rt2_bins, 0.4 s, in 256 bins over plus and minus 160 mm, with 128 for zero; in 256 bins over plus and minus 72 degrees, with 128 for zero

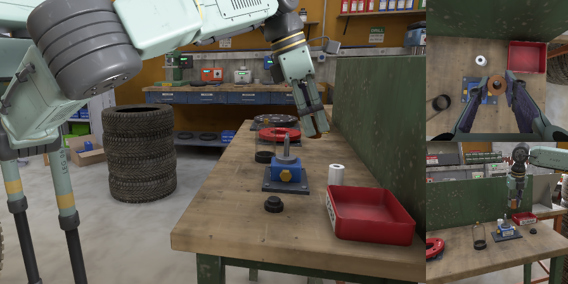R 743 260 1035, 33 10 -94, 29 -96 0, 31. Camera 826 -339 1157, -44 86 -27, 89 45 -2

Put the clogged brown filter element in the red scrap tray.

0 181 87 103 128 128 125 197
